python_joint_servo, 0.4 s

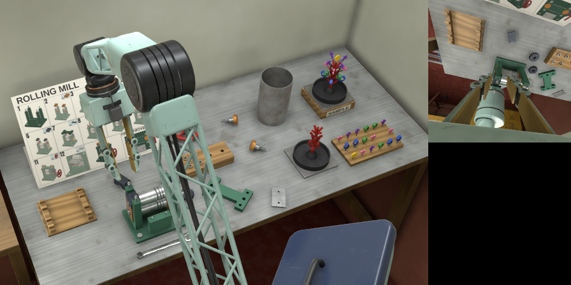R joints 89 34 95 -1 76 -4, 29 -659 193, -3 40 -92, -100 -8 -1, 46. Torso joints 33. Base. Camera 411 469 1611, -34 -58 -74, -88 47 4
arm.servo_j([1.561, 0.586, 1.649, -0.024, 1.319, -0.064])
arm.gripper.move(0.046)
torso.move(0.033)
base.move(0.000, 0.000, 0.000)

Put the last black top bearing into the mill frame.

arm.servo_j([1.530, 0.744, 1.492, -0.110, 1.330, -0.221])
